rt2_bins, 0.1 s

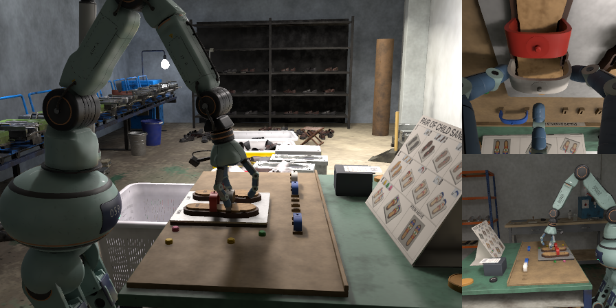R 460 -74 935, 23 0 -97, 47 87 11, 68, tips 0 -46 146, 39 25 145, -30 17 145. Base. Camera 593 -1249 1299, -12 97 -21, 99 12 -1

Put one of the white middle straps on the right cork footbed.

0 128 128 126 128 128 128 159 128 128 128 128 128 128 128 128 128 128 128 128
